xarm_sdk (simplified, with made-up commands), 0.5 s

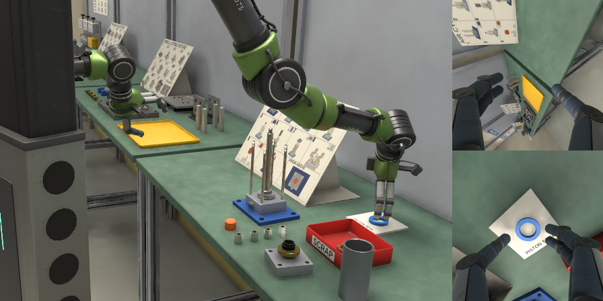R 610 -389 44, 0 0 -100, -82 -57 0, 57, tips 0 -37 146, 12 36 146, -12 37 147. L 365 225 188, 82 14 -56, -57 29 -77, 80, tips 0 49 145, 12 -47 147, -12 -48 147. Base. Camera -563 -954 569, 69 65 -30, 69 -72 4
right.set_servo_cartesian([610.4, -388.5, 43.7, -179.8, 0.1, -55.1])
right.set_gripper_position(382)
right.move_thumb(0.0, -37.2, 145.7)
right.move_index(11.5, 36.4, 146.4)
right.move_middle(-11.5, 36.7, 146.8)
left.set_servo_cartesian([364.5, 224.8, 188.3, -126.3, 18.3, -93.5])
left.set_gripper_position(537)
left.move_thumb(0.0, 49.1, 145.2)
left.move_index(11.5, -47.5, 146.8)
left.move_middle(-11.5, -47.7, 146.6)
base.move(0.0, 0.0, 0.0)

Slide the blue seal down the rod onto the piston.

right.set_servo_cartesian([610.3, -387.0, 20.1, -180.1, -0.2, -55.5])
right.set_gripper_position(365)
right.move_thumb(0.0, -36.6, 145.0)
right.move_index(11.5, 35.6, 146.3)
right.move_middle(-11.5, 34.9, 147.3)
left.set_servo_cartesian([364.5, 224.7, 188.3, -126.2, 18.3, -93.5])
left.set_gripper_position(540)
left.move_thumb(0.0, 49.4, 145.2)
left.move_index(11.5, -47.2, 146.9)
left.move_middle(-11.5, -47.8, 147.0)
